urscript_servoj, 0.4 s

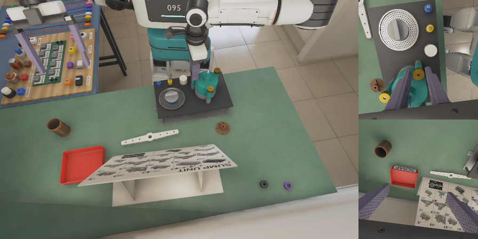R joints 151 75 -112 117 -72 91 -154, 418 -321 1124, 46 14 -88, -30 95 0, 128. L joints 116 31 -93 127 -66 85 20, 296 86 973, 0 0 -100, -96 -28 0, 32. Torso joints 304. Base. Camera 800 94 1572, -44 -7 -90, -9 100 -3
servoj([2.6335, 1.3105, -1.9485, 2.0357, -1.2516, 1.5802, -2.6952]) # right
rq_move(0) # right
servoj([2.0265, 0.5490, -1.6287, 2.2104, -1.1463, 1.4896, 0.3460]) # left
rq_move(191) # left
set_torso([0.304])
set_base([0.000, 0.000, 0.0000])

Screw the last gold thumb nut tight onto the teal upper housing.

servoj([2.6337, 1.3090, -1.9481, 2.0340, -1.2506, 1.5806, -2.6955]) # right
servoj([2.1421, 0.5409, -1.7381, 2.2097, -1.0906, 1.3991, 1.1694]) # left
set_base([0.000, 0.000, -0.0002])
